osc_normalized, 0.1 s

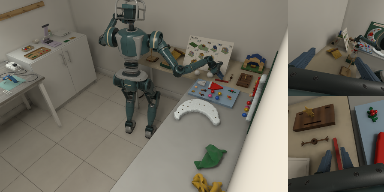R 112 -791 48, -3 -67 -75, -99 10 -5, 26. L 470 166 353, 7 -98 -18, -100 -7 -1, 110. Base. Camera -1549 -738 1148, 71 30 -64, 35 -94 -6

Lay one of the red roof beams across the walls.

[0.005, -0.003, -0.055, 0.000, 0.000, 0.000, 0.52, 0.000, 0.000, 0.000, 0.000, 0.000, 0.000, -1.00, 0.000, 0.000, 0.000]
